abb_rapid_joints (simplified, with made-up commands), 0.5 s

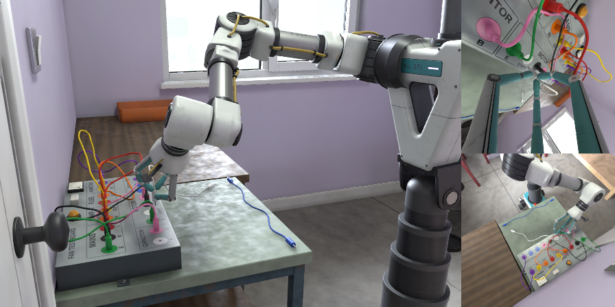R joints 106 15 -122 93 81 -102 149, 648 -199 116, 14 -70 -70, 22 -67 71, 10, tips 0 -20 200, 7 0 196, -7 0 196. Torso joints 315. Base. Camera 767 720 474, -31 -91 -29, -95 32 -1
MoveAbsJ [106.3,14.8,-122.5,93.2,81.0,-101.6,149.1], v10, fine, tool0;
g_MoveTo 9.7;
Set_thumb [0.0,-19.8,199.8];
Set_index [7.1,0.3,195.8];
Set_middle [-6.8,-0.1,196.0];
Set_torso [314.9];
Set_base [0.0,0.0,0.0];

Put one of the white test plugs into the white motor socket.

MoveAbsJ [105.0,12.6,-123.4,89.1,80.5,-100.7,147.7], v40, fine, tool0;
g_MoveTo 12.8;
Set_index [-8.6,-1.6,190.0];
Set_middle [8.8,-1.9,189.9];
Set_base [-0.1,-0.1,0.0];
